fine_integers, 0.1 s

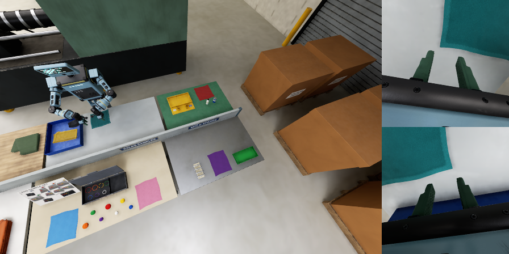R 504 -90 143, 0 1 -100, 100 2 0, 42. L 498 136 143, -1 -1 -100, -100 -3 1, 42. Base. Camera 1795 911 1829, -40 20 -90, 35 93 6
50377,-8990,14285,-21912,-22386,-57,4159,49832,13583,14309,22457,-21847,-17,4158,0,0,0

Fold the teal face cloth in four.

50378,-9041,13877,-21907,-22380,-70,4159,49833,13532,13915,22463,-21852,-31,4159,2,-29,0
